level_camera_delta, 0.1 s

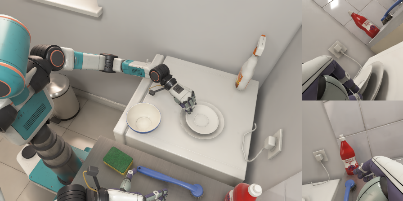R -1 672 181, 53 54 66, 82 -11 -57, 93, tips 15 -10 122, 21 103 119, 4 105 123, -13 105 119, -28 101 98. L 181 827 535, 50 80 -34, -48 58 65, 0, tips 18 -38 121, 21 -49 119, 4 -47 121, -12 -43 118, -28 -50 106. Camera 1715, 1 81 58, 100 -1 0

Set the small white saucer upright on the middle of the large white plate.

R500500500 L499501501500500501500t499489495i500506497m500503498
